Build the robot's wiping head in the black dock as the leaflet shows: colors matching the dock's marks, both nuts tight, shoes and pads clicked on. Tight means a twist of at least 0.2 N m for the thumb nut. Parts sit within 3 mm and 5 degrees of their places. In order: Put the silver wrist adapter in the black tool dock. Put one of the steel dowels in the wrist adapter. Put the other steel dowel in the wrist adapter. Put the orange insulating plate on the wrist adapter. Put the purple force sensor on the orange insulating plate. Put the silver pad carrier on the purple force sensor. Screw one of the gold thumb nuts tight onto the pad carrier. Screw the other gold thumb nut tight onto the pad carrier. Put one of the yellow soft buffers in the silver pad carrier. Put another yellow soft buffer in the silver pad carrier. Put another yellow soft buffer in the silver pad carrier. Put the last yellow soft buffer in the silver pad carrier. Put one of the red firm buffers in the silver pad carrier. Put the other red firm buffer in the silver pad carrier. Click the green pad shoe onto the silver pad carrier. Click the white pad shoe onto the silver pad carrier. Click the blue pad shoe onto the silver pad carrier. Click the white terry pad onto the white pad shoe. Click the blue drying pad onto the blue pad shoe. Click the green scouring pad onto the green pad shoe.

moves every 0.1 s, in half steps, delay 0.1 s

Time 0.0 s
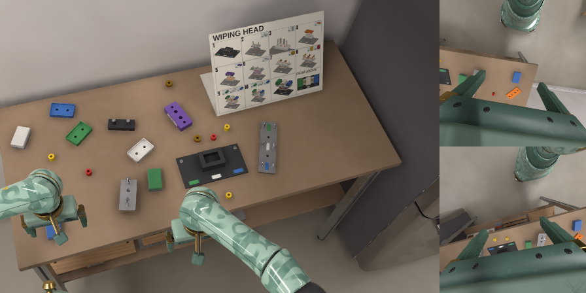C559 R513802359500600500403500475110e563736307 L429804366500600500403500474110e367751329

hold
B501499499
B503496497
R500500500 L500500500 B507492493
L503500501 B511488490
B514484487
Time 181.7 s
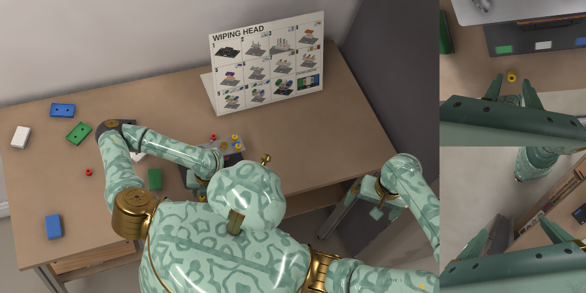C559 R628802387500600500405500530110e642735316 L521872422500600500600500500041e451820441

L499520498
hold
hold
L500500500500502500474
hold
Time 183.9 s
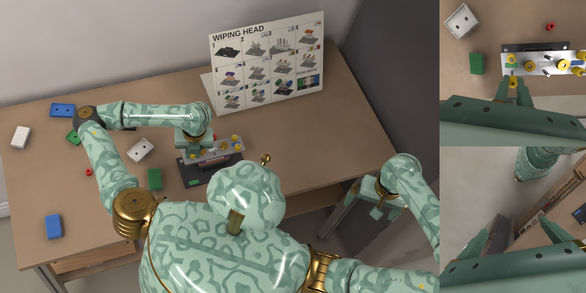C559 R628802387500600500405500530110e642735316 L511845445501600500600499507017e439799441

L500498500500500500500
hold
hold
L498500501
L496500502
L496502502
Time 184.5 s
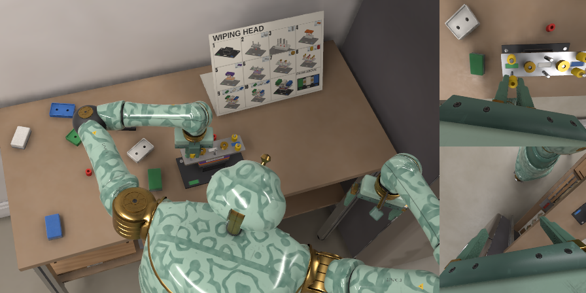C559 R628802387500600500405500530110e642735316 L510845445500600500600500507017e439799441

L498504501498498501500
L500506500498484501500
L501504497500468500500
L501502497500460500500
L500500500499460498500
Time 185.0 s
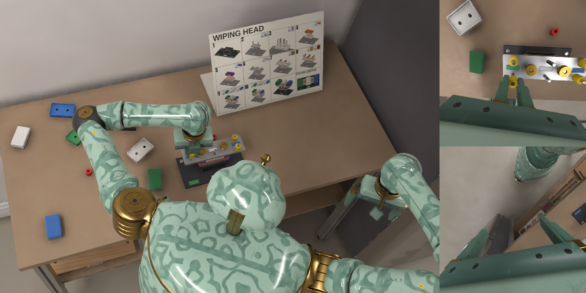C559 R628802387500600500405500530110e642735316 L510846445500600500597500522017e438798441

L500502500500460500500e497502499
L500504500500460500500
L499504498500460500500
L499502498500460500500
L500500500500460500500
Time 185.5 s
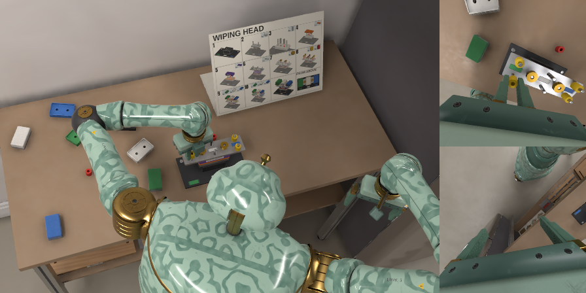C559 R628802387500600500405500530110e642735316 L510847445501600500583500556017e438798441

L500502500500460500500
L500502500500460500500
L499504498500464500500
L499506498500478500500
L500508500
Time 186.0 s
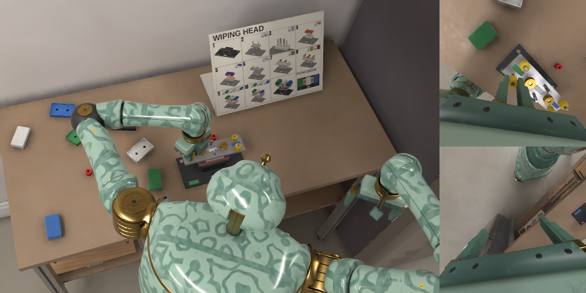C559 R628802387500600500405500530110e642735316 L510848445501600500560500580017e438796441

L500510500
L500512500
L499512498
L499512498
L500510500
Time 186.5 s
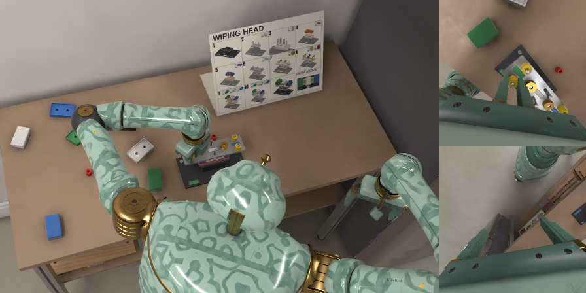C559 R628802387500600500405500530110e642735316 L510851445500600500559500581018e438798441

L500510500
L499508498
L499506498
L500504500
hold
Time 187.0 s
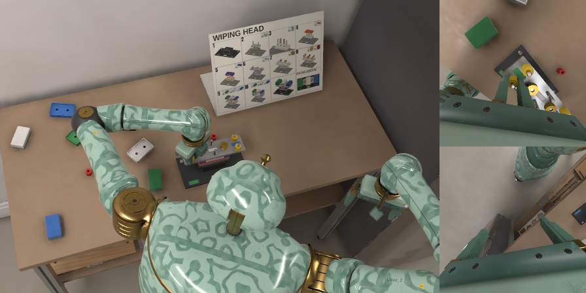C559 R628802387500600500405500530110e642735316 L510853445501600500559500581018e438799441

hold
L500500500
hold
hold
hold
L500500500500500500509
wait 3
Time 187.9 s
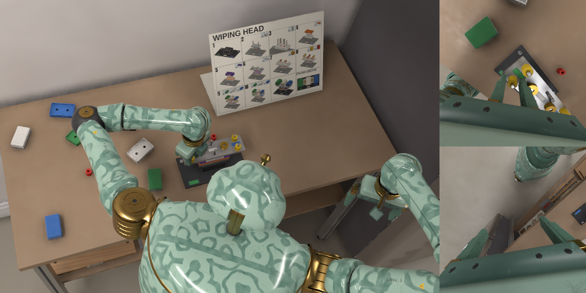C559 R628802387500600500405500530110e642735316 L510853445500600500559500581027e438799441

L500496500
L499476498
L495452498
L460456497
L416478495500502500500
L385506493500506500500
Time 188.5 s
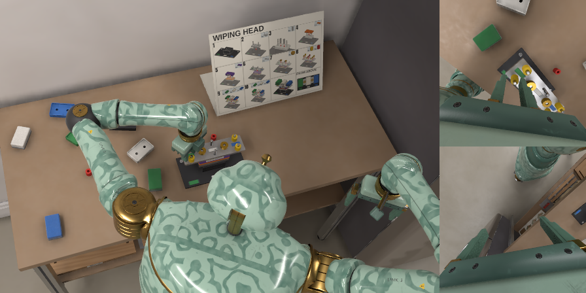C559 R628802387499600500405499530110e643735316 L502846445501600500559499581027e430794436

L376526492498508501514
L376538492498508501500
L378538491500508500500
L376538492500508500500
L374538493501508502500
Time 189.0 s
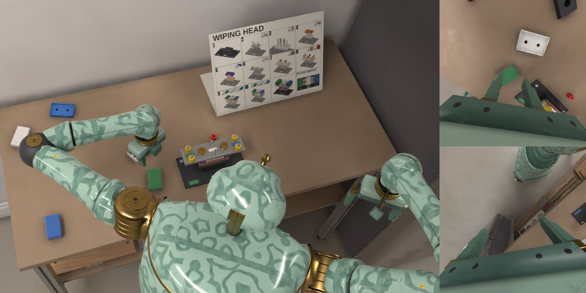C559 R628802387499600500405499530110e643735316 L470854443501600500565499576041e406794409

L376540492501508502500
L377540494501508502500
L380538492501506502500
L385534493500506500500e487484432
L405528495
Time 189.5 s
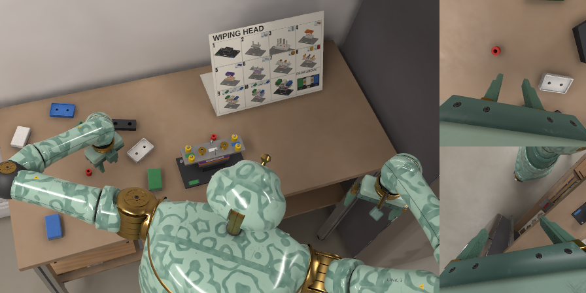C559 R628802387500600500405499530110e643735316 L436865441501600499570500572041e398786386

L429520496501504502500
L460512497501502502500
hold
hold
hold
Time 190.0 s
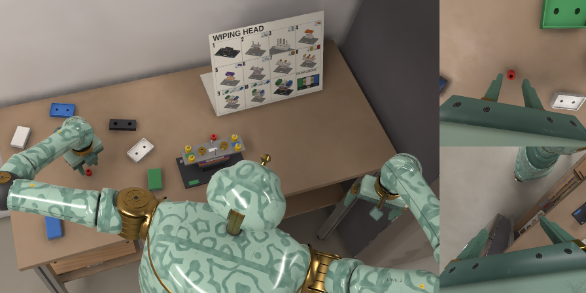C559 R628802387500600500405500530110e642735316 L429867440501600500570500571041e398785381

L498516496
L498534494
L498540494501502502500
L498532496
L499518498
